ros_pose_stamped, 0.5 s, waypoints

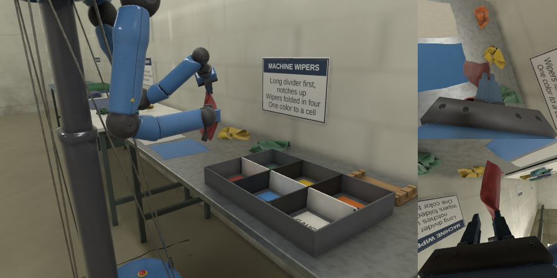R 429 -12 233, 60 78 -16, -79 61 0, 32. L 524 144 311, 46 47 -75, 86 -44 26, 3. Base. Camera -264 -1117 512, 50 82 -29, 85 -53 -5
right_pose: {position: {x: 0.4291, y: -0.0120, z: 0.2328}, orientation: {x: -0.337, y: 0.683, z: 0.286, w: 0.582}}
right_gripper: {position: 0.0324}
left_pose: {position: {x: 0.5243, y: 0.1438, z: 0.3115}, orientation: {x: -0.775, y: -0.526, z: -0.345, w: 0.069}}
left_gripper: {position: 0.0028}
base: {forward: 0.0000, left: 0.0000, turn_left: 0.000}

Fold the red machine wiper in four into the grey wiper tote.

right_pose: {position: {x: 0.4262, y: -0.0092, z: 0.2254}, orientation: {x: -0.336, y: 0.688, z: 0.281, w: 0.579}}
left_pose: {position: {x: 0.5265, y: 0.1458, z: 0.3096}, orientation: {x: -0.842, y: -0.402, z: -0.334, w: 0.130}}
left_gripper: {position: 0.0004}
